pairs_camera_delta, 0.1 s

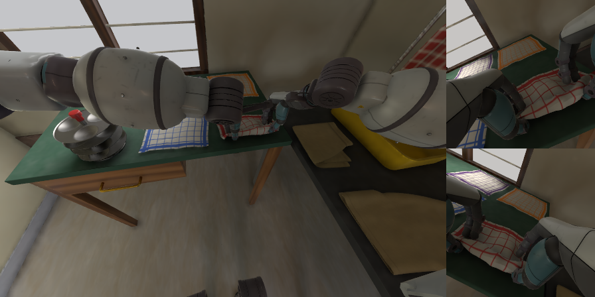R 177 -94 573, -17 64 75, -20 -77 61, 25, tips 22 34 153, 30 80 155, 6 78 154. L 38 -65 566, 17 58 80, 19 77 -60, 21, tips 21 -36 153, 30 -78 155, 6 -76 155. Base. Head -12 52. Camera 1229, 0 -62 -78

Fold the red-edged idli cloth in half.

R: grip=-8 thumb thumb_x=+0 thumb_y=+4 thumb_z=+0 index index_x=+0 index_y=-5 index_z=+0 middle middle_x=+0 middle_y=-5 middle_z=+0 | L: grip=-9 thumb thumb_x=+0 thumb_y=-5 thumb_z=+0 index index_x=+0 index_y=+5 index_z=+0 middle middle_x=+0 middle_y=+6 middle_z=+0 | base forward=+0 left=+0 turn_left=+0.0
